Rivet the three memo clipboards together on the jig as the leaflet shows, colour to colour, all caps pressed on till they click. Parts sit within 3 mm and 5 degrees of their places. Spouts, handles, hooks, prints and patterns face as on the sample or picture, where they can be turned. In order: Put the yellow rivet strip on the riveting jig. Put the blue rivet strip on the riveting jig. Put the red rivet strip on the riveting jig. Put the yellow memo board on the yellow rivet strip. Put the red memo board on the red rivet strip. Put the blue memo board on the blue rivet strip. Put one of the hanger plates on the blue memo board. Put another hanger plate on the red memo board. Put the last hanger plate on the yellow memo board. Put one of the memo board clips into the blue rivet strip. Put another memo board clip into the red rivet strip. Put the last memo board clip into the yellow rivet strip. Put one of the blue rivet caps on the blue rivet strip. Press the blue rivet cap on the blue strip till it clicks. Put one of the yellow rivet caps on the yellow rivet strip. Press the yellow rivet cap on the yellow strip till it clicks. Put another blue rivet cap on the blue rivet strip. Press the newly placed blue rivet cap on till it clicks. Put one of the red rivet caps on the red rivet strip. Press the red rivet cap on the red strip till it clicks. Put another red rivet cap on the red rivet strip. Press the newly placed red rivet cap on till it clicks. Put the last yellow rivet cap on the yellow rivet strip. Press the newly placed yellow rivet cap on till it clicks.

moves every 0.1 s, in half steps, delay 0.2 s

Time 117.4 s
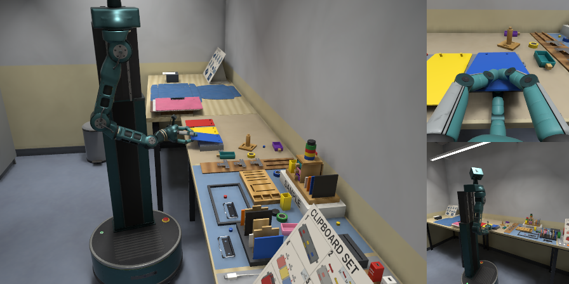C523 R478676676598514514505549413000t500494651i505503652m491505652e369641635

hold
hold
R500502500499500504500t500522485i472484475m530483476
R501504502499500511500t500508496i489494494m511493494
R502510501495500522500t500499500i501500500m499500500
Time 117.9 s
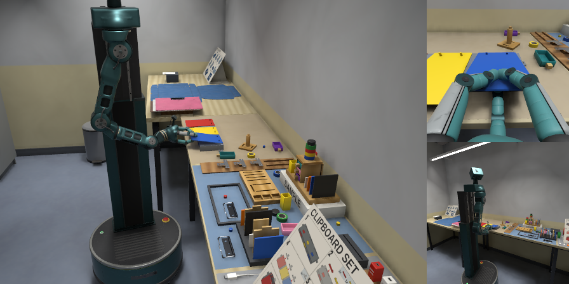C523 R478677676598516514504549413000t500494651i505503652m491505652e369641635

R504512501496498530500t500499500
R506512500495500535500t500498499i501501499m499500499
R504514501494500533500t500498499i501501499m500500499
R493510498496500526500t500495500i506503500m497502499
R478508493497502519500t500490501i510506500m492504499
